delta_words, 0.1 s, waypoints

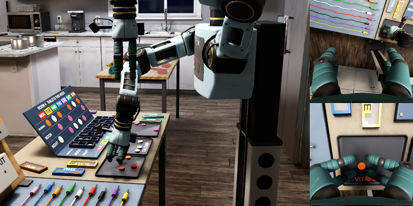R -140 542 1193, -20 98 3, 14 0 99, 22, tips 19 -19 109, 19 19 109, -19 19 109, -19 -19 109. L -77 172 962, 0 100 0, -4 0 100, 112, tips 19 66 131, 19 -66 131, -19 -66 131, -19 66 131. Base. Camera 572, 0 26 96, 100 1 0

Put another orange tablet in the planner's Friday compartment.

R right 1 down 15 away 1 cw 1 open 1t500500500i500501499m500500500r500500500 L right 0 tipaway 0 B500500500
